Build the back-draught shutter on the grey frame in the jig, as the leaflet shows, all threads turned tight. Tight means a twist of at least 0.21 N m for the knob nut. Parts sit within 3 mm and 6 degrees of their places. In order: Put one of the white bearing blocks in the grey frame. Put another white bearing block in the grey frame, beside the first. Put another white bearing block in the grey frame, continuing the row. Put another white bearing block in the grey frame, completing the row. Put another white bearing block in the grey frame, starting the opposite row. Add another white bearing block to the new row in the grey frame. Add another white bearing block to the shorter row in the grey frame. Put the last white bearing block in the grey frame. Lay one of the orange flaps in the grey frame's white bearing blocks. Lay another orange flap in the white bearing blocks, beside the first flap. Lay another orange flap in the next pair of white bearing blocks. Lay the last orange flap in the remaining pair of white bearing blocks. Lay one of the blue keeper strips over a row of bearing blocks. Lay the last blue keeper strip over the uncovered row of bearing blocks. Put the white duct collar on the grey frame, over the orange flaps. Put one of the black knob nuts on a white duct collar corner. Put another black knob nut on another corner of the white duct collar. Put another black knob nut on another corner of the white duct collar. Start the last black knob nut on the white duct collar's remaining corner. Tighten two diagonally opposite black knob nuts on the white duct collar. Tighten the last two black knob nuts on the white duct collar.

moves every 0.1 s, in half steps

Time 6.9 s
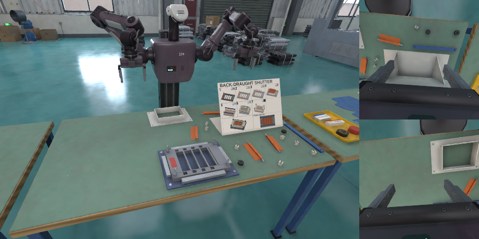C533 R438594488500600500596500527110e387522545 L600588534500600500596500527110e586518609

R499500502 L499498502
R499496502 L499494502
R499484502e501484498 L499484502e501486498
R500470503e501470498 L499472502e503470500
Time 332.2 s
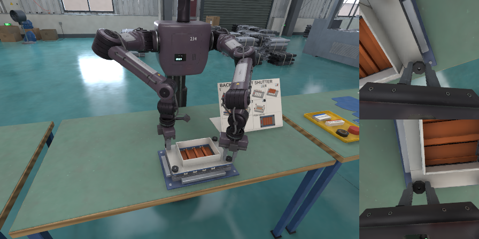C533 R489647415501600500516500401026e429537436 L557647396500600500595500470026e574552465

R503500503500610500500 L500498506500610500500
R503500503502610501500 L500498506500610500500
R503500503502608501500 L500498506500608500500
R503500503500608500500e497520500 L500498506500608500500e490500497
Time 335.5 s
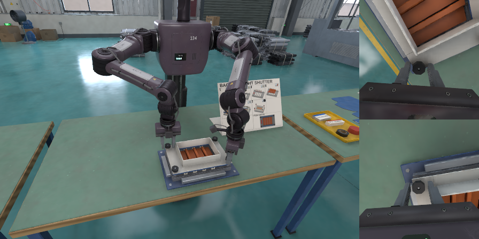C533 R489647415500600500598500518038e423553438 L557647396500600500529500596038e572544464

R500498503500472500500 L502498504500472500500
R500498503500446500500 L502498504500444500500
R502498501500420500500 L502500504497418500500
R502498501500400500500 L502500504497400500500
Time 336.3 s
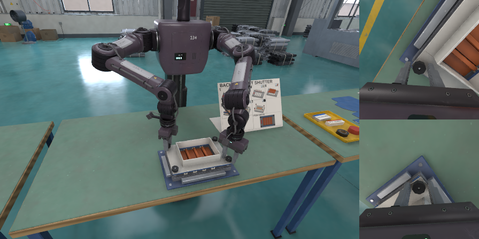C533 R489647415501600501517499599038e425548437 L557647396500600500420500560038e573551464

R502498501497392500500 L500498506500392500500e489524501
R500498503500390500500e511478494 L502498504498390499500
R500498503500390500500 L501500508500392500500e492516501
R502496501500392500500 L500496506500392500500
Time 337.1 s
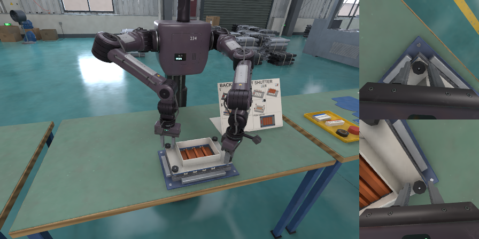C533 R489647415501600500400501508038e429538436 L557647396500600500449500414038e573555465

R500498503500390500500 L500498506500392500500e486502498
R502498504500392500500e510494498 L499500507500390500500
R502498501498392499500 L500496506500392500500e487502500
R500498503498392499500e504504498 L502498507500392500500
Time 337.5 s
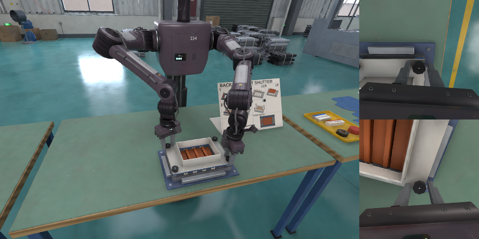C533 R489647415501600500427501432038e431534436 L557647396500600500528500404038e573555465

R500498503499390502500 L500498506500390500500e489502498
R499500502499390502500e501506498 L502500507500390500500
R502498501500392500500e500510497 L503496505498392499500e493498499
R500498503500392500500e501504498 L502498507500390500500
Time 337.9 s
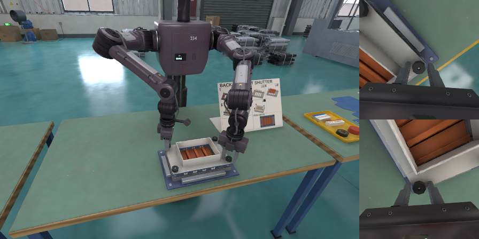C533 R489647415500600500502500400038e431535436 L557647396500600500590500457038e573554465

R500498503500390500500e504502495 L500498506500390500500e487504500
R500498503500394500500 L499500507500394500500e489500498
R502498501500410500500e510494498 L500498506500410500500
R502498501500432500500 L502498507499432502500
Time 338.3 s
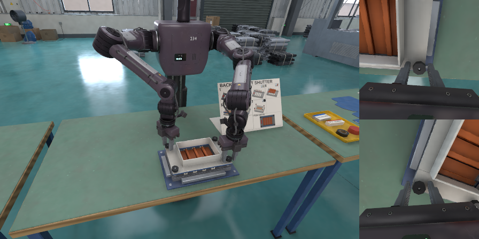C533 R489647415500600500571500430038e431534436 L557647396500600500595500532038e573555465

R500498503500462500500 L502498507499462502500
L502500507500488500500
hold
hold
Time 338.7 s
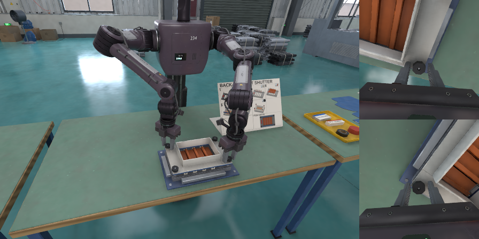C533 R489647415500600500582500443038e432533436 L557647396500600500588500548038e573555465

hold
hold
R502500501500500500462 L500498506500500500462
hold
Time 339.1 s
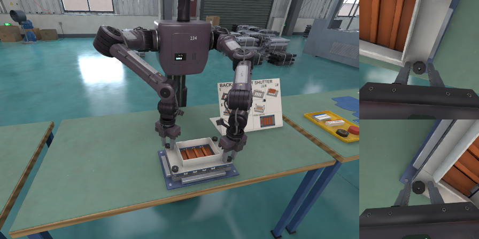C533 R489647415500600500582500443038e432533436 L557647396500600500588500548038e573555465

R500498503
L502498507
hold
hold
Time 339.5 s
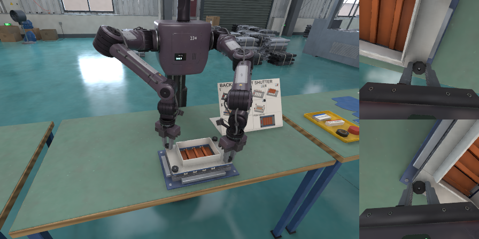C533 R489647415500600500582500443026e432533436 L557647396500600500588500548026e573555465

hold
hold
R502498501500514500500 L500496506499514502500
R502498501500540500500 L500496506499542502500
R502498501500570500500 L500496506500570500500
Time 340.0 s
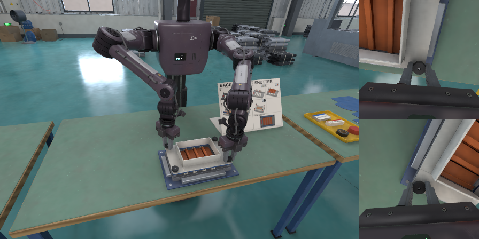C533 R489647415500600500568500427026e431534436 L557647396500600500596500527026e573555465

R502498501500594500500 L500496506500592500500
R502498501500606500500 L500496506499604502500
R503498503500608500500 L500496506500608500500
R503498503500608500500e497522500 L500496506500608500500e488478495
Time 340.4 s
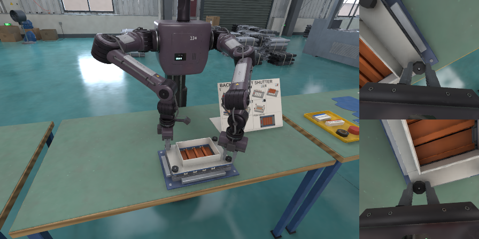C533 R489647415501600500496500400026e428540436 L557647396500600500587500451026e573552465

R502498504500610500500 L500496506500608500500
R502498504500610500500 L500496506500610500500
R502498504502610501500 L500496506500610500500e489496498
R503498503502610501500 L500496506500608500500
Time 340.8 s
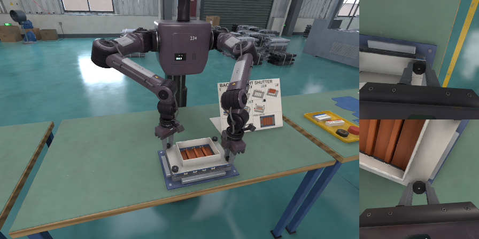C533 R489647415500600500423500436026e426545437 L557647396500600500522500402026e573547464

R503498503500610500500 L500496506500608500500e490506499
R503498503500608500500 L500496506500610500500
R503498503500608500500 L502496504500608500500e489508498
R503498503500610500500 L502496504500608500500e490514499
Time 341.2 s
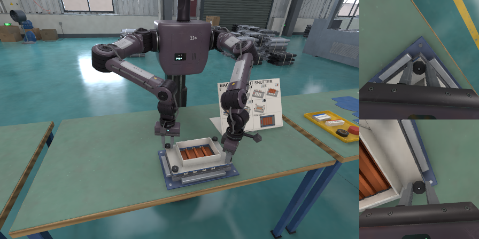C533 R489647415500600500401500514026e424550437 L557647396500600500443500418026e573546464

R503498503500610500500 L500496506500608500500
R502498504500608500500e503514500 L500496506500610500500e489504498
R502498504500608500500 L500496506500610500500e490508497
R503498503500610500500e507500498 L500496506500608500500e490510499
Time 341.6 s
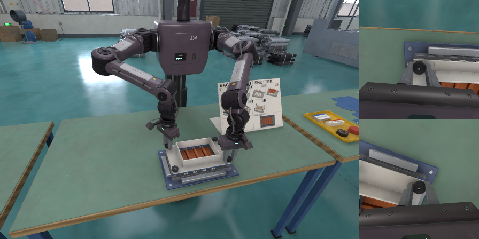C533 R489647415500600500436500577026e423553438 L557647396500600500403500477026e573546464

R503498503500610500500 L500496506500608500500e490512499
R503498503500608500500e504502498 L500498506500608500500e487506497
R503498503501608498500e507498498 L500498506500608500500e489506498
R503498503500610500500 L500498506500610500500e489508498
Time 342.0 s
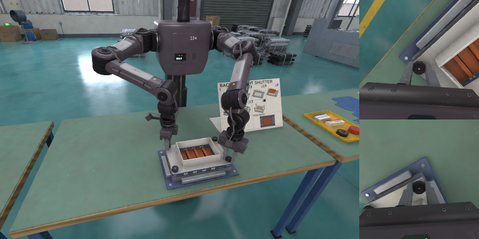C533 R489647415500600500524500597026e424553438 L557647396500600500424500565026e573547464

R503498503500610500500e504500498 L500498506500610500500e489506498
R503498503500608500500e505498497 L500498506500608500500e487506500
R503498503500608500500 L500498506498608499500e491504498
R502498501500600500500 L500498506498600499500
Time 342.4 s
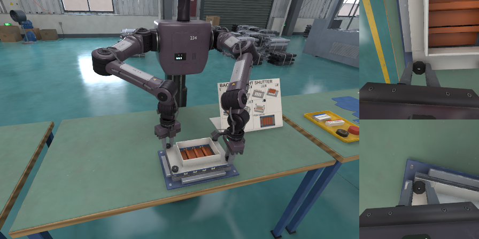C533 R489647415500600500587500549026e424553438 L557647396500600500496500600026e573546464

R502498501500582500500 L500496506500582500500
R502498501500554500500 L500496506500554500500
R502498501500524500500 L500496506498524499500
hold
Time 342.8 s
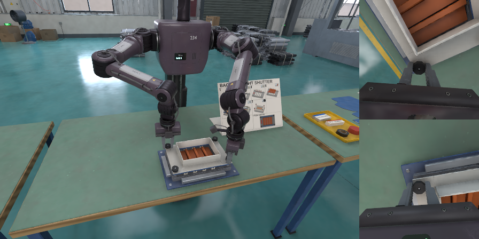C533 R489647415500600500599500517026e423556439 L557647396500600500529500596026e572544464

hold
R502498504500498500512 L499496504500498500512
hold
hold
R500500503
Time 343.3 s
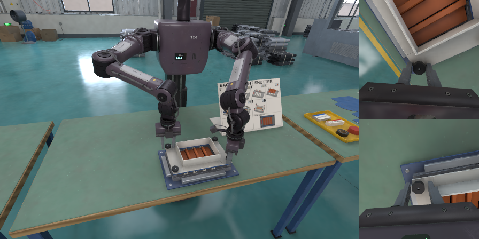C533 R489647415500600500598500518038e423556439 L557647396500600500529500596037e572544464

R499500502500500500500 L503498505
hold
R500498503500496500500 L505500504500494500500
R500498503500472500500 L502498504500472500500
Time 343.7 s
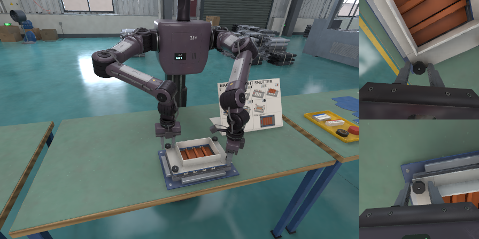C533 R489647415500600500598500519038e423556439 L557647396500600500527500596038e572544464

R500498503500444500500e507490495 L500498506500446500500
R500498503500418500500 L502500504500418500500
R503496503498400499500 L502500504499400502500
R503498503498394499500e511480494 L502498504497394500500
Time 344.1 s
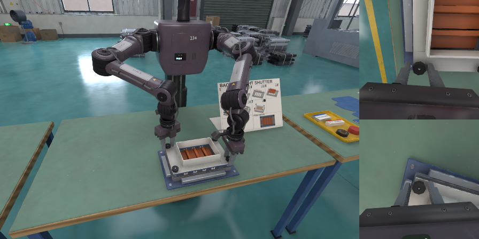C533 R489647415501600500572499570038e423553438 L557647396500600500470500595038e573548464

R500498503500392500500 L502498507500392500500
R500498503500390500500 L502498507500390500500
R500498503500390500500 L500498506500390500500
R500498500497392500500e514478493 L500500506500392500500
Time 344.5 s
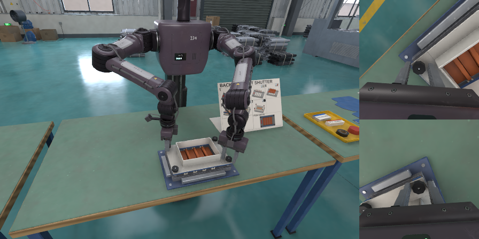C533 R489647415500600501496499600038e425549437 L557647396500600500409500542038e574553465

R502498501498392499500 L500498506500392500500
R500498503500392500500 L502498507500392500500e487512500
R500498503500390500500 L500498506500392500500e484504500
R502498504500390500500 L500498506500392500500e484500497
